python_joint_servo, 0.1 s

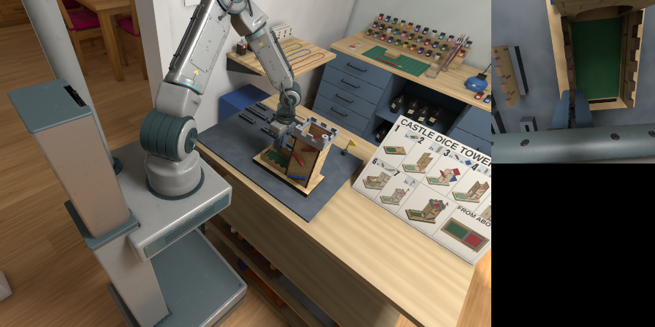R joints -29 45 -41 119 52 36 35, 494 -28 65, 0 0 -100, -99 -10 0, 5. Torso joints 561. Base. Camera -187 -489 754, 52 48 -71, 73 -67 9
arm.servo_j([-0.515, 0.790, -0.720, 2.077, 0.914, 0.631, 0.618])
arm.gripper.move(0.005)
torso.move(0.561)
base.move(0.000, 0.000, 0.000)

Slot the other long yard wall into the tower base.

arm.servo_j([-0.505, 0.798, -0.707, 2.077, 0.927, 0.620, 0.608])
arm.gripper.move(0.000)
